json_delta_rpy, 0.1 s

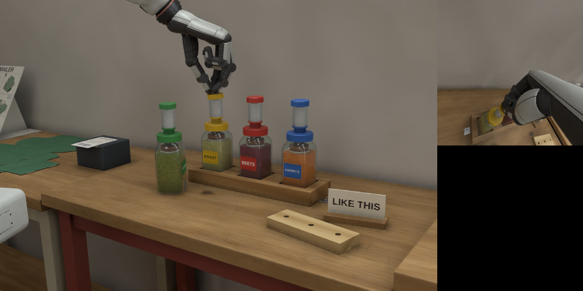R 607 -341 242, 8 -8 -99, 50 -86 11, 0, tips 22 60 175, 34 72 178, 9 72 176, -14 58 85, -30 58 77. Base. Camera -568 -696 393, 93 27 -24, 27 -96 -3

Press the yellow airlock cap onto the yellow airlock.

{"arm": {"ring": {"ring_x": 0.1, "ring_y": 0.6, "ring_z": -2.2}, "little": {"little_x": -0.5, "little_y": 0.7, "little_z": -1.7}}}
